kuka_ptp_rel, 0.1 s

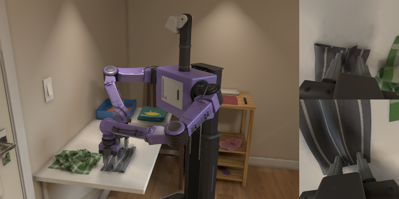R joints 96 34 61 116 -76 -77 56, 393 -90 799, 0 0 -100, 75 -66 0, 35. L joints 66 22 100 82 35 106 -106, 525 53 799, 0 0 -100, 75 -66 0, 35. Torso joints 725. Base. Camera 953 1180 1526, -48 -82 -31, -86 50 0

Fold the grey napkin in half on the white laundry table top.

R: PTP_REL {A1 0.01, A2 0.08, A3 -0.04, A4 0.02, A5 -0.05, A6 0.04, A7 -0.06}
R: GRIP(44.2)
L: PTP_REL {A1 0.04, A2 -0.23, A3 -0.03, A4 -0.32, A5 0.02, A6 -0.04, A7 -0.05}
L: GRIP(44.2)
